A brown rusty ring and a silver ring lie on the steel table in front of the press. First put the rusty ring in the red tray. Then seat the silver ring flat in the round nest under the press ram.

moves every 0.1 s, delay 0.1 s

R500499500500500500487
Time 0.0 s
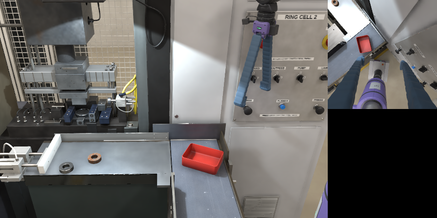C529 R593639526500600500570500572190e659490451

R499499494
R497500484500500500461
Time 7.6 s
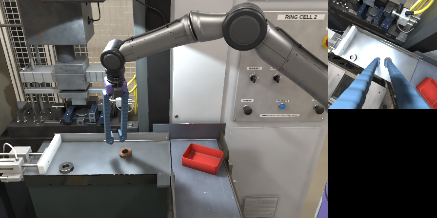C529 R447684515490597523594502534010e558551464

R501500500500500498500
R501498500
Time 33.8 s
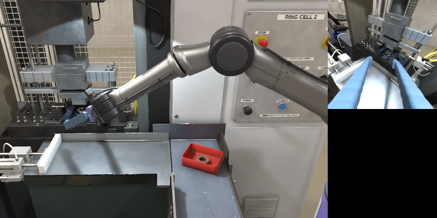C529 R406675540456554571582491557110e547565451

hold
hold
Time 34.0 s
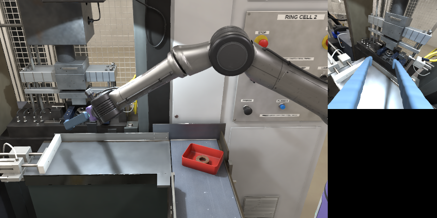C529 R406675540456554571582491557110e547565451

hold
hold
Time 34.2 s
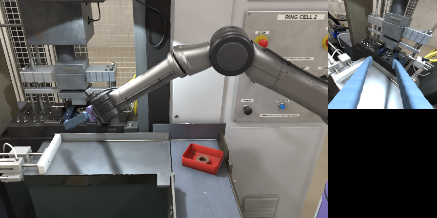C529 R406675540456554571582491557110e547565451

done
